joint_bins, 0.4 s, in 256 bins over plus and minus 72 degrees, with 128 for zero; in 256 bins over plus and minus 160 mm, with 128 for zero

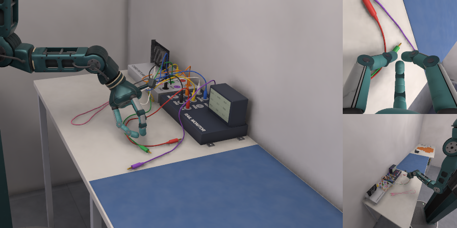R joints 52 -14 108 7 -54 95, 244 -322 50, -16 -70 -69, -92 -15 36, 9, tips 0 -14 152, 10 6 152, -11 6 152. Torso joints 779. Base. Camera -589 -1072 677, 71 54 -45, 63 -77 6

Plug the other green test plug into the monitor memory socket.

134 132 116 132 136 120 38 128 128 128 129 128 128 128 128 128 128 128 128 128
